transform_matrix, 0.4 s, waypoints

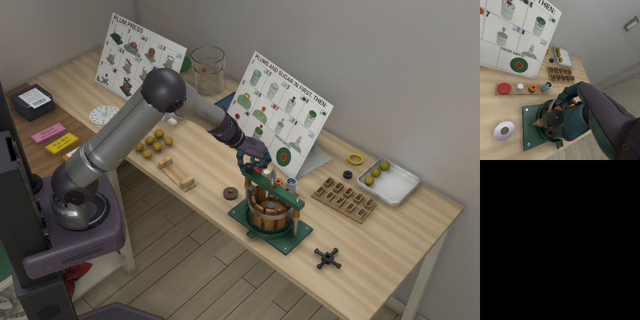R 589 66 190, -1 0 -100, 97 -26 -1, 39, tips 8 16 124, 24 70 125, 6 70 125, -10 41 66, -21 39 60. Base. Camera 8 -1048 1391, 32 66 -68, 90 -43 1
matrix: 0.259 0.966 -0.009 0.589 0.966 -0.259 0.000 0.066 -0.003 -0.009 -1.000 0.190; gripper: 0.039; thumb: 0.008 0.016 0.124; index: 0.024 0.070 0.125; middle: 0.006 0.070 0.125; ring: -0.010 0.041 0.066; little: -0.021 0.039 0.060
base: 0.000 0.000 0.000

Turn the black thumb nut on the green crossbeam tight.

matrix: 0.265 0.964 -0.006 0.564 0.964 -0.265 0.014 0.083 0.012 -0.009 -1.000 0.190; gripper: 0.032; thumb: 0.015 0.023 0.124; index: 0.024 0.071 0.125; middle: 0.006 0.071 0.125; ring: -0.010 0.041 0.065
base: 0.001 0.000 0.001
